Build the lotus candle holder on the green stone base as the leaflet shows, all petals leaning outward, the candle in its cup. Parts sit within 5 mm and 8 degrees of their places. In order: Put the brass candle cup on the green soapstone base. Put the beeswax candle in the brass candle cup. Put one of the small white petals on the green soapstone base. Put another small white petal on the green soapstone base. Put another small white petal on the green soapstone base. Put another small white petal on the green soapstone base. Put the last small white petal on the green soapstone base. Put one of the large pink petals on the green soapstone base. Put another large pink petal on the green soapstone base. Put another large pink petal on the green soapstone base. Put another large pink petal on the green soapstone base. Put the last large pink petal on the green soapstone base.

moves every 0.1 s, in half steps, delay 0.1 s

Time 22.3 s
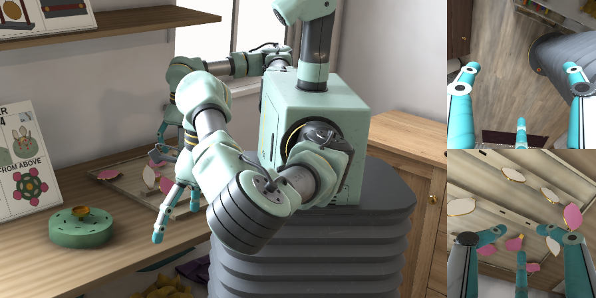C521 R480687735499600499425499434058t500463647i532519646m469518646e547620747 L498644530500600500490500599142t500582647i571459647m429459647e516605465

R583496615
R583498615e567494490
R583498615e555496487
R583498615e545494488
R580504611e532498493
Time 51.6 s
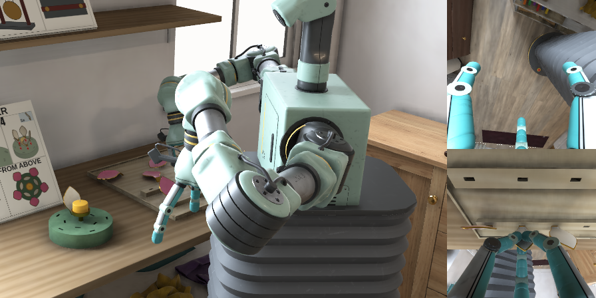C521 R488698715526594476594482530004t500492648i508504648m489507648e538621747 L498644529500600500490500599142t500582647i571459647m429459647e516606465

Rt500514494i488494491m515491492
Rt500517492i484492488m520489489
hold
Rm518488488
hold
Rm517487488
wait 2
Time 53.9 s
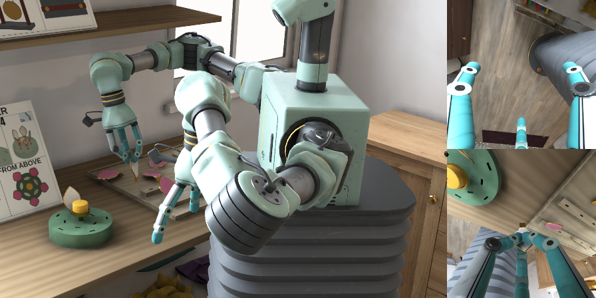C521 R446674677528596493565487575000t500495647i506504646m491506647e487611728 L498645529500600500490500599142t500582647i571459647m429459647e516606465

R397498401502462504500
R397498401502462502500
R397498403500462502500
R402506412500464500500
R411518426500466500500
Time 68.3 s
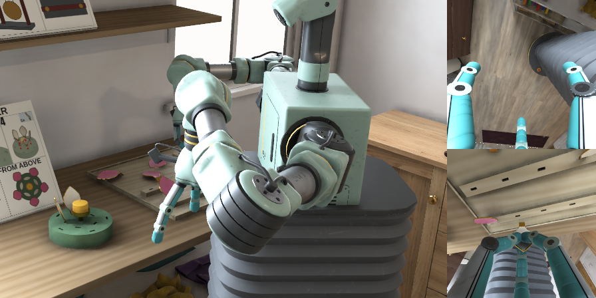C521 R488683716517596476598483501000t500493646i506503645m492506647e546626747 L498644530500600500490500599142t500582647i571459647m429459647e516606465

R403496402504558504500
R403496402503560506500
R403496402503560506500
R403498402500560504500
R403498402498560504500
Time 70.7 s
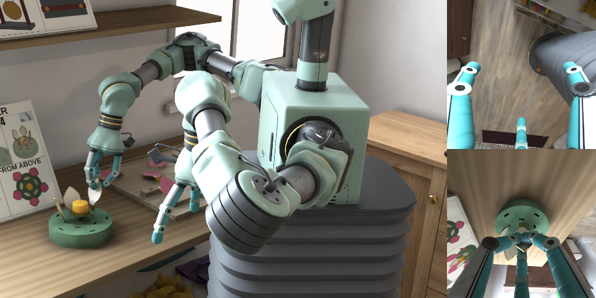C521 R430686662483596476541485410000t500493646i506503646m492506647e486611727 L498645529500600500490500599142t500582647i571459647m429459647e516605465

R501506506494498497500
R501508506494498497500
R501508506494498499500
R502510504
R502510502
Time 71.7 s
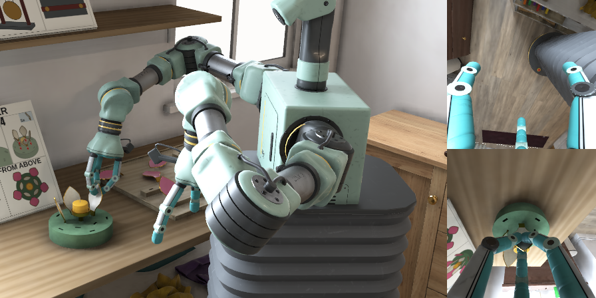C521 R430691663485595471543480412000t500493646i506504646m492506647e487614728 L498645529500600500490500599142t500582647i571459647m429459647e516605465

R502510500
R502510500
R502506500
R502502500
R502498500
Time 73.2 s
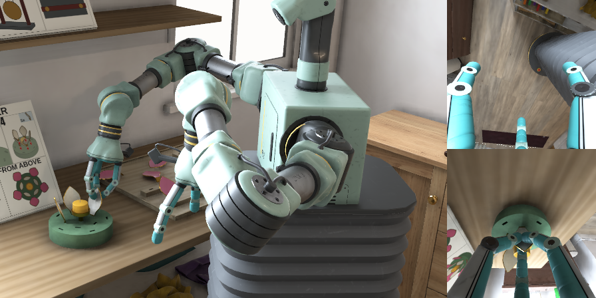C521 R430693663485595471543480412002t500493645i507504646m490507647e486615728 L498645529500600500490500599142t500582647i571459647m429459647e516605465

Rt500496500i504503500m497502499
Rt500489500i509506500m492504499
Rt500490501i508505501m493503500
hold
Rt500497501
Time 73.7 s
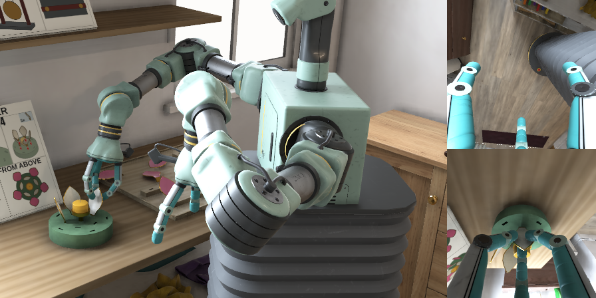C521 R430694663485595471543480412021t500482646i515509646m484510646e486615728 L498645529500600500490500599142t500582647i571459647m429459647e516605465

R502494500i502501500
R504488502
R507476507i501500500
R514462519500496500500
R523454532502492500500
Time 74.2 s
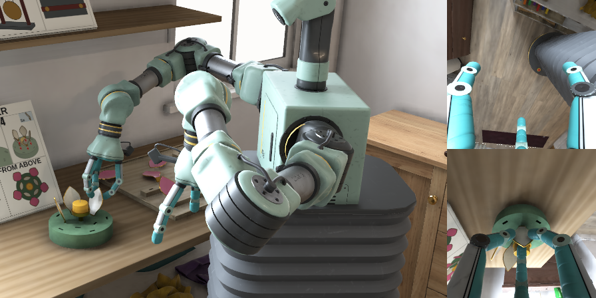C521 R430692664485595471543480412026t500480647i518511646m482511647e487615728 L498645529500600500490500599142t500582647i571459647m429459647e516605465

R537460557504482500500
R551474578506470499500
R565488599506460499500
R572496606506456499500
R574498612506454499500
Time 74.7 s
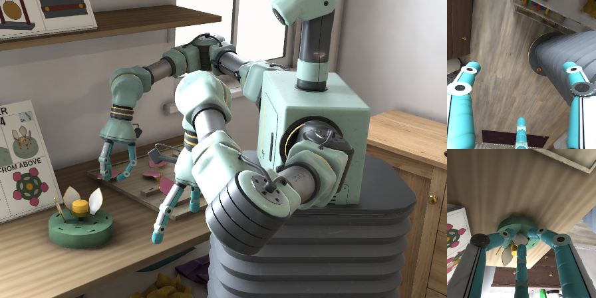C521 R438685675489595472554482418026t500480647i518510646m482511647e500613736 L498645529500600500490500599142t500582647i571459647m429459647e516605465

R574500612504452500500
R572500612504450500500
R574500610504452498500
R574500610504452498500
R572500610502452500500
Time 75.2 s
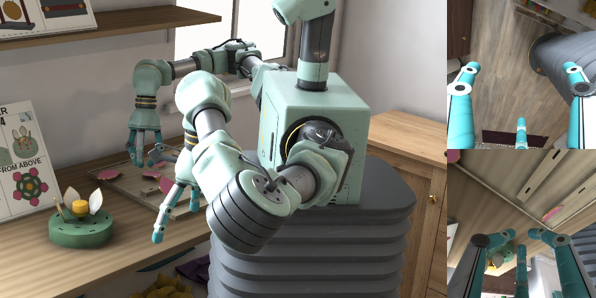C521 R457685704500596473583485447026t500480647i518510646m482511647e522618745 L498644529500600500490500599142t500582647i571459647m429459647e516605465

R572500612500450500500
R574498612500450498500
R574498610498450498500e546516502
R574500610498452498500e540516500
R572500610496452498500
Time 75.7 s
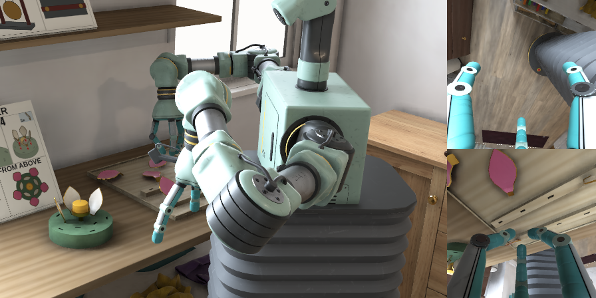C521 R474686731511596474597484482026t500480647i518510646m482511647e538622747 L498644530500600500490500599142t500582647i571459647m429459647e516605465

R572500610496452498500
R572504606496452498500
R565508595496456498500
R551510572496466498500
R532510547498476498500
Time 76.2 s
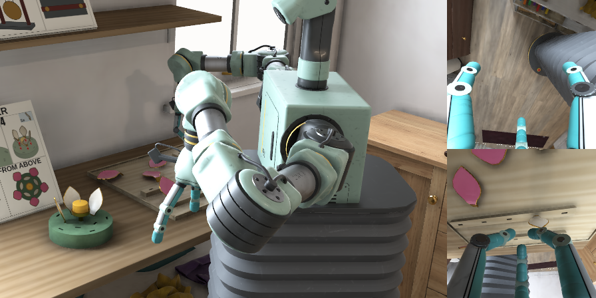C521 R491687756521595476597484519026t500480647i518510646m482511647e544622747 L498644530500600500490500599142t500582647i571459647m429459647e516605465

R516506523
hold
hold
hold
hold
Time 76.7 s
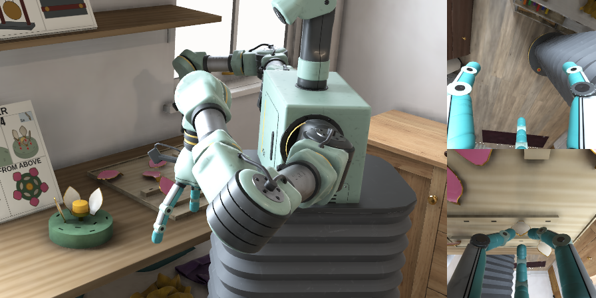C521 R495689763524594477594483530026t500480647i518510646m482511647e544621747 L498644530500600500490500599142t500582647i571459647m429459647e516605465

hold
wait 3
R504504496
R505514492498500498500
R509530489
R511538487498500498500
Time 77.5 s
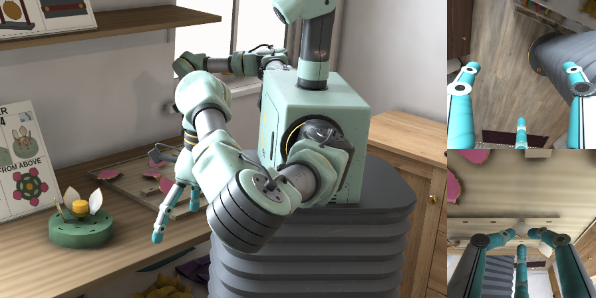C521 R495691762525594476594483530026t500480647i518510646m482511647e544621747 L498644530500600500490500599142t500582647i571459647m429459647e516605465

R511534487
R509522489e502512500
R505510493
hold
hold
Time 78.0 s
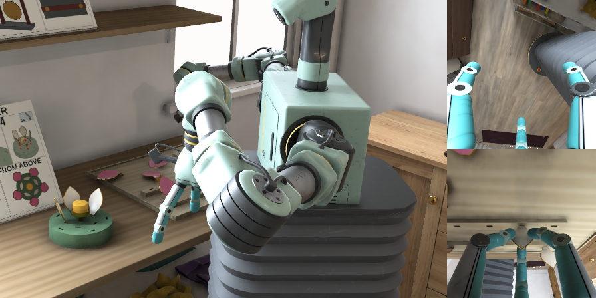C521 R497698760525594476594482530026t500480647i518510646m482511647e544623747 L498645530500600500490500599142t500582647i571459647m429459647e516605465

hold
Rt500504500i497498500m504498500
Rt500505500i496498500m505497500
Rt500505500
Rt500505500i496498500m505497500
Rt500505500i496498500m505497500
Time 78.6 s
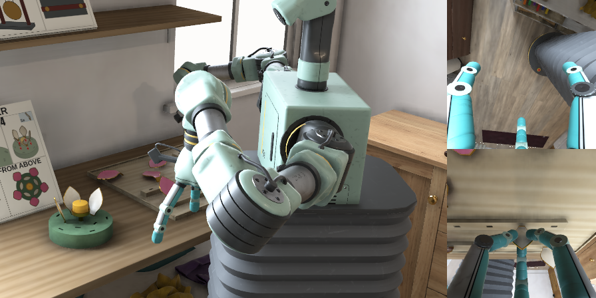C521 R497698760525594476594482530017t500485647i515509646m486508647e544623747 L498644530500600500490500599142t500582647i571459647m429459647e516605465

Rt500505500i496498500m505497500
Rt500505500i496498500m505497500
Rt500505500i496498500m505497499
Rt500500499i496498500m501499499
Rt500502499i499499499m504497498
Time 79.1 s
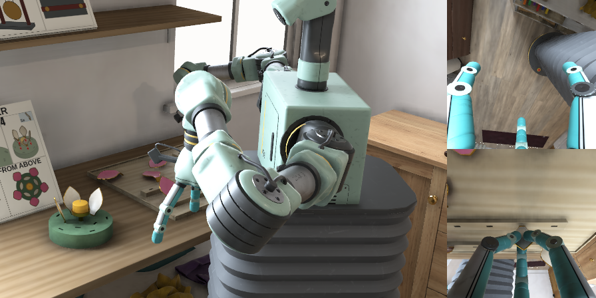C521 R497697760525594476594482530006t500491648i510506647m491506648e544623747 L498644530500600500490500599142t500582647i571459647m429459647e516605465

Rt500507496i493496496m510494494
Rt500512494i488494492m516490490
Rt500514493i485493491m518488488
Ri487495492
Rm518487488
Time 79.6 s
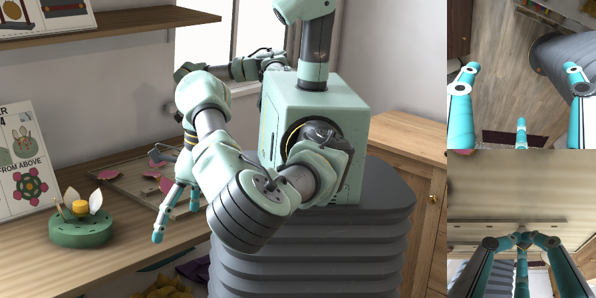C521 R497698760525594476594482530000t500493646i507503645m492506647e544623747 L498644530500600500490500599142t500582647i571459647m429459647e516605465

Ri488496493m517487488
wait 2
R504488500
R502478498
R499460492500498502500i488497493m516486487
R496446480500492504500
R488436457499480506500
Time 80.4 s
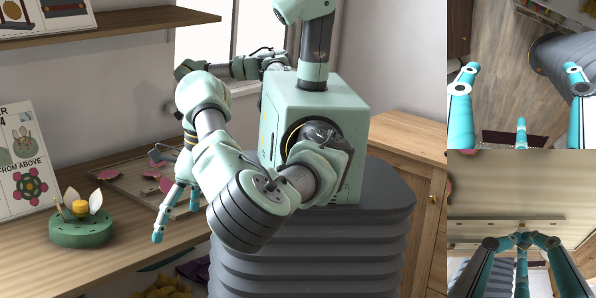C521 R497694760525594476594483530000t500493646i507503645m492506647e545623747 L498644530500600500490500599142t500582647i571459647m429459647e516605465

R478432430499466510500
R467440403499456514500
R460454385499450516500i487498494m516485488e490504499
R457472375499446514500
R454484370501444514500
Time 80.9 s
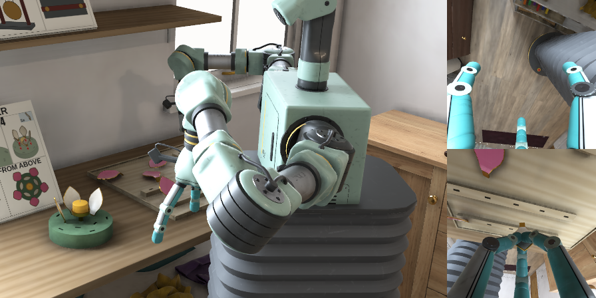C521 R491681743522596482583491555000t500493646i507503645m492506647e548621747 L498644530500600500490500599142t500582647i571459647m429459647e516605465

R456494367501444514500
R454496366501444512500
R454498368501446512500t499512493i488499493m516485487
R454498368501444510500
R456498367501444508500
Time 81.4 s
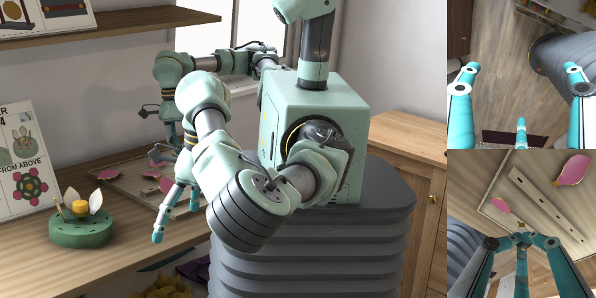C521 R479680713518598494551496586000t500493646i507503645m492505647e532619746 L498644530500600500490500599142t500582647i571459647m429459647e516605465

R454496366503444508500
R454496366503444508500t499511494i488500495m517484487e357476448
R454496366505444506500e352472435
R456496367504444504500
R456498367506444503500
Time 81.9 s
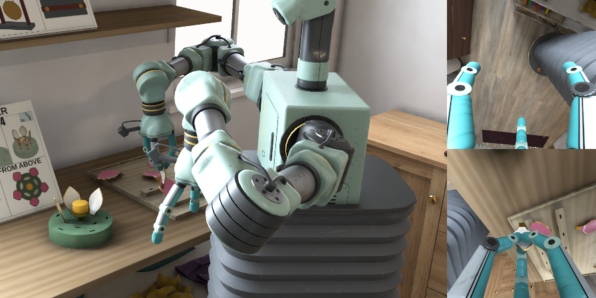C521 R468680682513599504507495600000t500493646i507503645m492505647e501614737 L498645529500600500490500599142t500582647i571459647m429459647e516605465

R454498368506444501500
R454498368506442501500
R454498370506444499500
R453498374508444497500
R438498395508444497500t499511493i489501495m517484486
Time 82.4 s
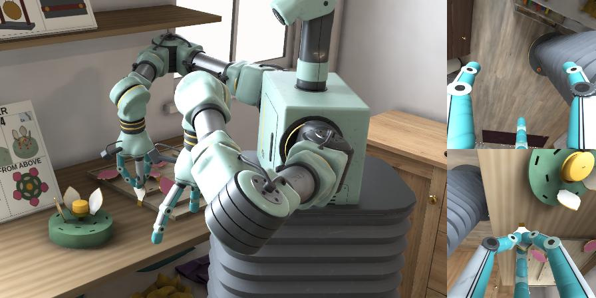C521 R456680651508599515462489592000t500493646i506503645m491505647e469609709 L498645529500600500490500599142t500582647i571459647m429459647e516605465

R421498423510444497500
R396498459510444495500
R382502486510446495500
R388514504510452495500t499511494i489502495
R408526508508460495500
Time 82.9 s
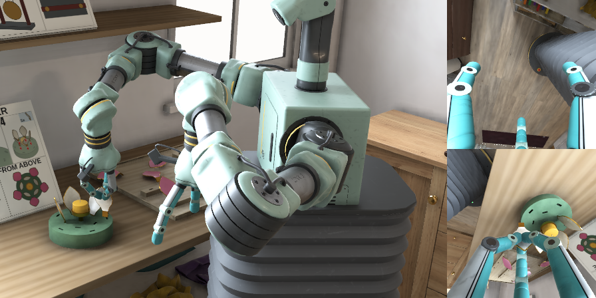C521 R436680635503597525425486565000t500493646i506504645m491505647e457603684 L498645529500600500490500599142t500582647i571459647m429459647e516605465

R442528507506472497500
R472524504
R492514503
Rt499511494i490502496m517483486
Rt499511494
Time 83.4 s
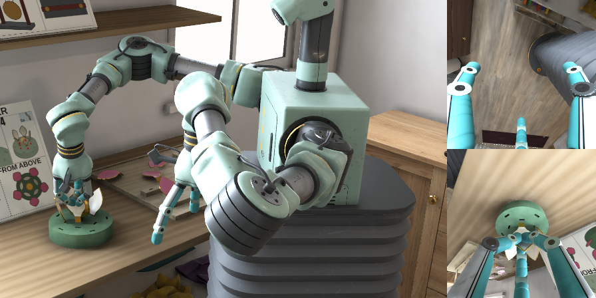C521 R422686635500596529414485548000t500493646i506504645m491505647e454605676 L498645529500600500490500599142t500582647i571459647m429459647e516605465

Rt499511494
Rt499511494i490503496
Rt499511494
Rt498511494m518483485
R502498504t498511494i491503496
R503498506t498511494
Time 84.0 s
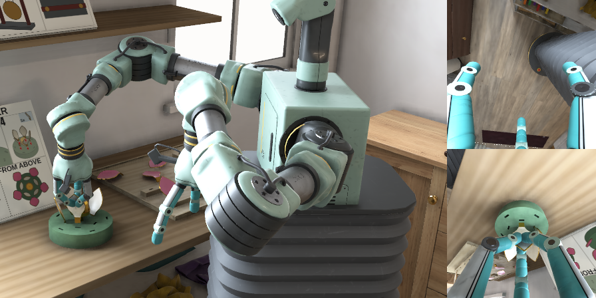C521 R422686635500596529414485548000t500493646i506504645m491505647e454605676 L498645529500600500490500599142t500582647i571459647m429459647e516605465

Rt498511494i491503497
Rt498511494
Rt498511494
Rt498511494
Rt498511494
Rt498511494
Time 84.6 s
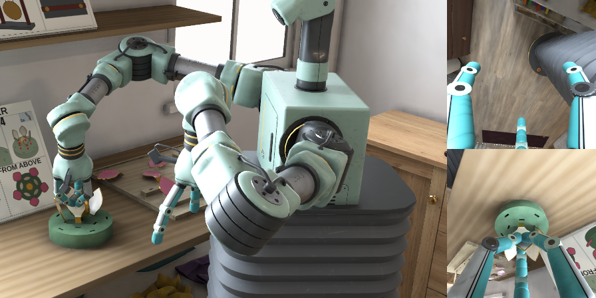C521 R422686636500596529414485548000t500493646i507504645m491505647e454605677 L498645529500600500490500599142t500582647i571459647m429459647e516605465

Rt498511494
Rt498511494
Rt498511494
Rt498511494
R504500502500498500500t498511494
R506504499500496504500t498511494
R506508499503496506500t498511494
R506510499503496508500t498511494
R506510499503496506500t498511494
R504510500502496504500t498511494
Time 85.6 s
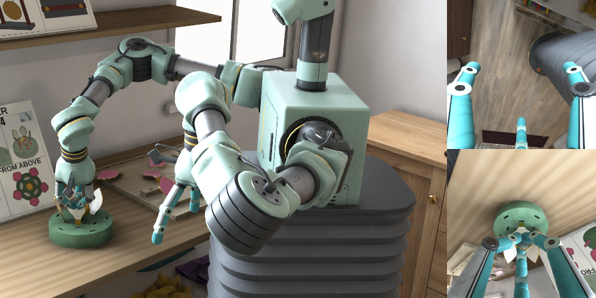C521 R423688636496595531413481546000t500493646i507504645m491505647e454606677 L498645529500600500490500599142t500582647i571459647m429459647e516605465

R502510502t498511494
R502512502t498511494
R502512502t498511494
R502512502t498511494
R502510502t498511494
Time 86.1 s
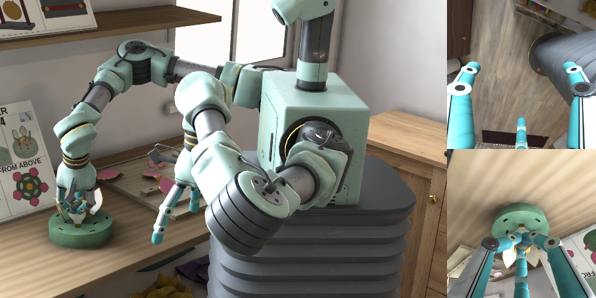C521 R423691635494595532413480544000t500493646i507504645m491505647e454608676 L498645529500600500490500599142t500582647i571459647m429459647e516605465

R502510502t498511494
R502508502t498511494
R502506502t498511494
Rt498511494
R502498502t498511495m519484485
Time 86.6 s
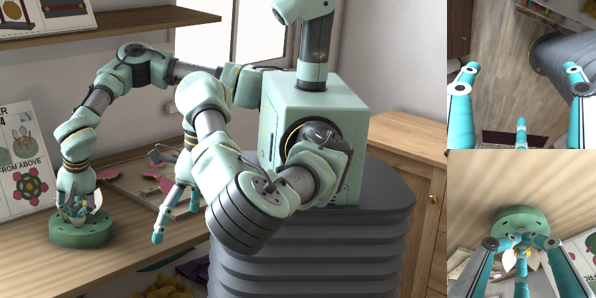C521 R423693635494595532413480544000t500493646i506504645m491505647e454609676 L498645529500600500490500599142t500582647i571459647m429459647e516605465

Rt498511495
Rt498511494
R502498504t498510494
Rt498510494
Rt498510494
Rt499509495i493500497m517487488
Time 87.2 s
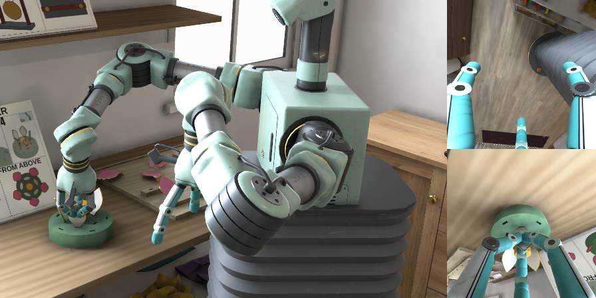C521 R423693635494595532413480544000t500493646i507504645m491505647e454609676 L498645529500600500490500599142t500582647i571459647m429459647e516605465

Rt499504498i497501499m507494496
Rt500499500i500501500m499500500
Rt500498500i502501500m498501500
Rt500497500i503502500m498501500
Rt500496500i504502500m497501499
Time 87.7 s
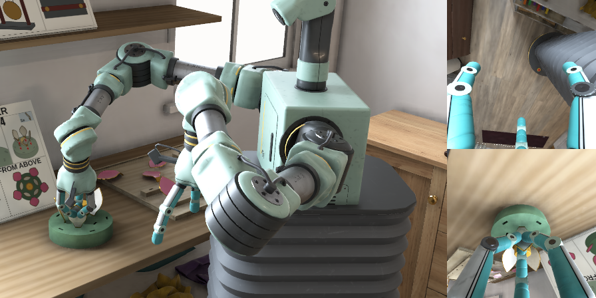C521 R423693635494595532413480544005t500491646i508505645m489507648e454609676 L498645529500600500490500599142t500582647i571459647m429459647e516605465

Rt500488500i509506501m492504499
Ri508505501
Rm495503500
hold
hold
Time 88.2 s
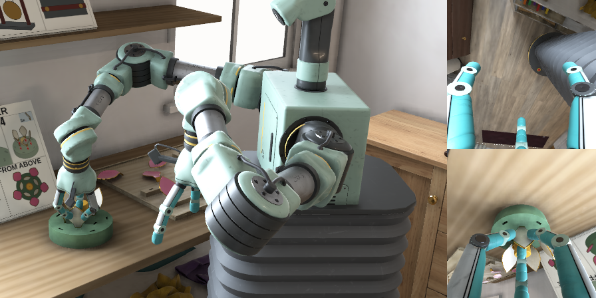C521 R423693635494595532413480544025t500479646i517510646m482511647e454609676 L498645529500600500490500599142t500582647i571459647m429459647e516605465

R502490500
R504478496i501500500
R508458495498506502500
R514442499496516504500
R528440518495538510500
R542446540491562515500
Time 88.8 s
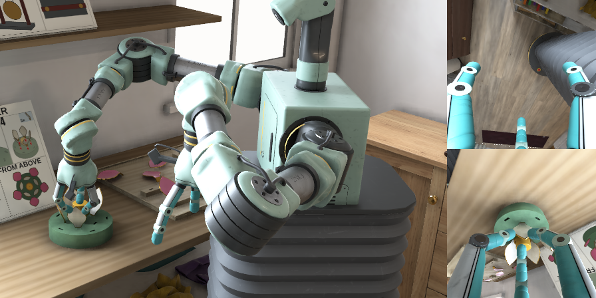C521 R424687635495595531415479548026t500479646i518510646m482511647e454605677 L498645529500600500490500599142t500582647i571459647m429459647e516605465

R556464565488582519500
R563478579486594521500
R570492584488598519500
R570496586489600517500
R570498584489602517500
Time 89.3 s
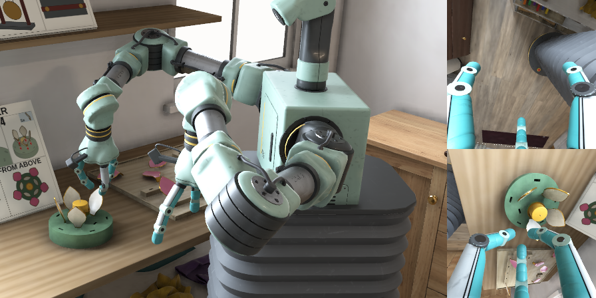C521 R436679648498597524464476590026t500479646i518510646m482511647e462604697 L498645529500600500490500599142t500582647i571459647m429459647e516605465

R570498584491602517500
R572498584491602515500
R572498586493602511500
R570498586493602511500
R570498586495604508500
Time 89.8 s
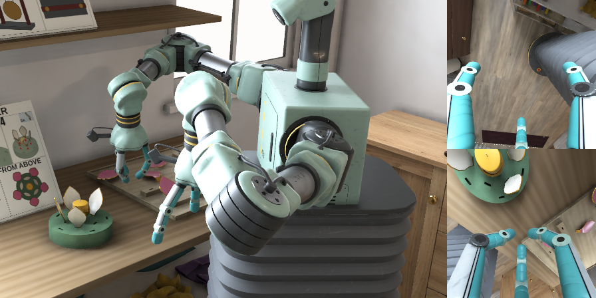C521 R453679668502599516545484588026t500479646i518510646m482511647e480611722 L498645529500600500490500599142t500582647i571459647m429459647e516605465

R570498584495604507500
R570498584496602504500
R570498584498602502500
R572498584498602502500
R572496582498602500500
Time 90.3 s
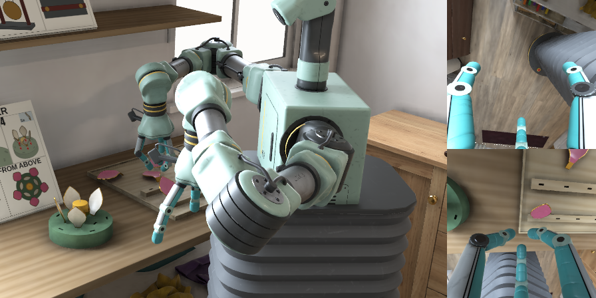C521 R469679688507599508596491525026t500479646i518510646m482511647e506617739 L498644529500600500490500599142t500582647i571459647m429459647e516605465

R570496582500602498500
R570498584502602496500
R570498584503604494500
R570498584503602494500
R570498582503602492500e608512498 Le498502500
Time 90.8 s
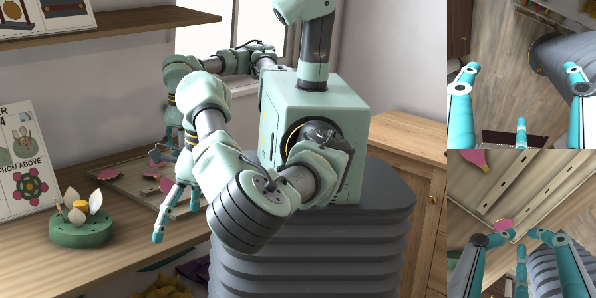C521 R485679707512599499583490445026t500479646i518510646m482511647e536618747 L498644529500600500490500599142t500582647i571459647m429459647e516605465

R570498582505602490500e598514493
R570498582505602488500e593512490
R572498584507600485500e579508485
R572498584509600483500e573504485
R570498582511600483500e563502484
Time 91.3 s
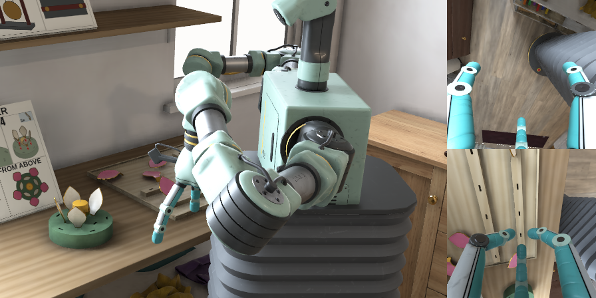C521 R501680727517598490514488402026t500479646i518510646m482511647e561621745 L498645530500600500490500599142t500582647i571459647m429459647e516606465

R572500582510600481500e557504483
R568502582510600479500e545504486
R567512580512598477500e531502489
R565530577512596475500e521512492
R560536569514592477500e517518492
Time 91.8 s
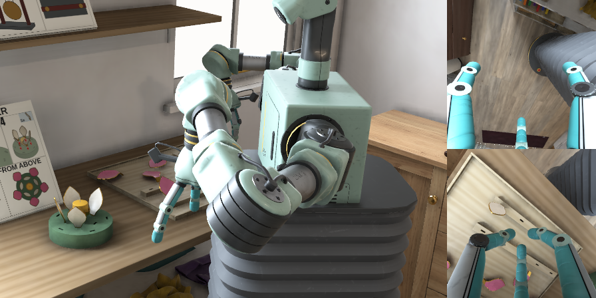C521 R517681746521596482436500423026t500479646i518510646m482511647e574622741 L498645529500600500490500599142t500582647i571459647m429459647e516606465

R547536556512576479500e508522495
R536528539509556485500
R520514520505530492500
R511504507504512496500
R502498500
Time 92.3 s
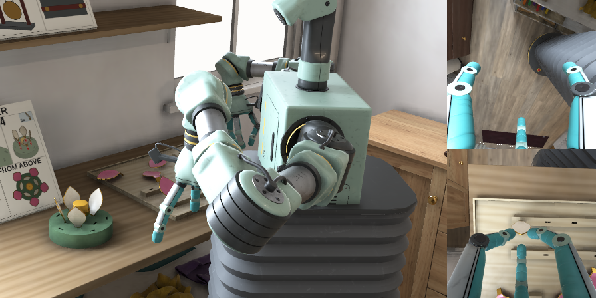C521 R528688758524594476406516469026t500479646i518510646m482511647e576626740 L498644530500600500490500599142t500582647i571459647m429459647e516606465

hold
hold
hold
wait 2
R502496496
hold
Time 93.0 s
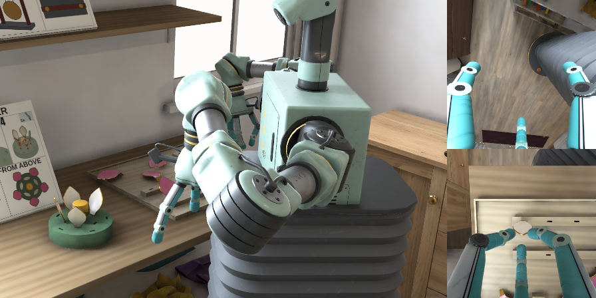C521 R528688759524594477406517470026t500479646i518510646m482511647e576626740 L498644530500600500490500599142t500582647i571459647m429459647e516606465

hold
hold
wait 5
R502506496
R503516492498500500500
R509530489
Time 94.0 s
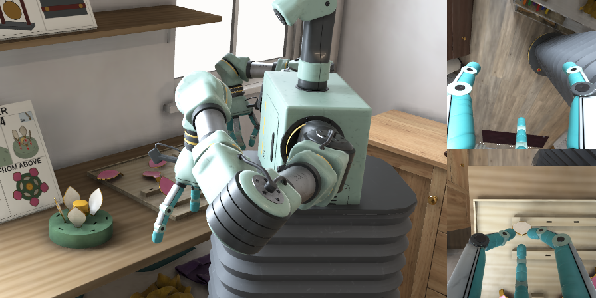C521 R527689758524594477406517470026t500479646i518510646m482511647e576626740 L498644530500600500490500599142t500582647i571459647m429459647e516606465

R511538487
R511534489
R509524491
hold
R504502496
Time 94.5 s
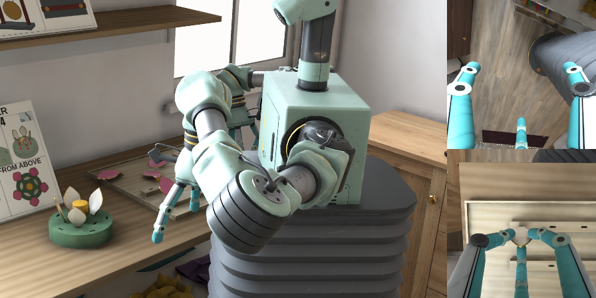C521 R529697756524594476406517470026t500479646i518510646m482511647e577630739 L498644530500600500490500599142t500582647i571459647m429459647e516606465

R502498498
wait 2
Rt500504500i496498500m505497500
hold
Rt500504500i496498500
Rt500504500i496498500m505497499
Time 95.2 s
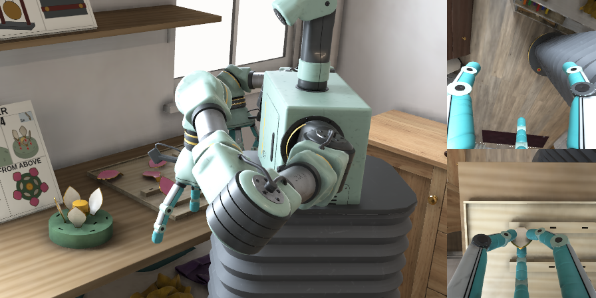C521 R529697756524594476406517470019t500483646i515509646m486508647e577630739 L498644530500600500490500599142t500582647i571459647m429459647e516606465

Rt500504500i496498500m505497499
Rt500504500i496498500m504497500
Rt500504500i496498500m504498500
Rt500504500i496498500m499500500
Rt500505500i495497500
